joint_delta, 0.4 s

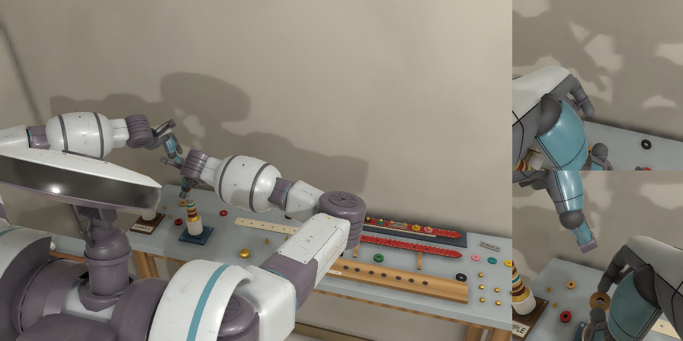R joints 97 19 -84 98 41 -65 95, 746 208 1026, 2 44 -90, 100 -1 2, 14, tips 24 33 133, 26 80 135, 9 55 83. L joints 124 54 -112 101 58 -51 100, 843 265 1082, 21 -37 -91, -87 -50 1, 30, tips 24 -24 133, 24 -93 135, 9 -55 93. Torso joints 498. Camera -344 -437 1934, 78 28 -57, 29 -95 -7

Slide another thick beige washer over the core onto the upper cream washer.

R482499486491475519509498t500501499i500497499m500500499 L500500500500500500500501t500500500i500500500m500500500
